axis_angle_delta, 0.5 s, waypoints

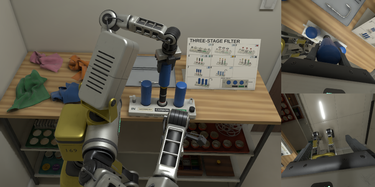R 309 -143 1113, 0 0 -100, 0 -100 0, 110. L 311 355 1125, -5 16 -99, 95 31 0, 56. Base. Camera 196 -675 1938, 0 72 -69, 100 1 1

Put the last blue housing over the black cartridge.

right position: 0.0 0.0 0.0
left position: 0.0 0.1 -7.9; gripper: 4.4
base: 0.0 0.0 0.0
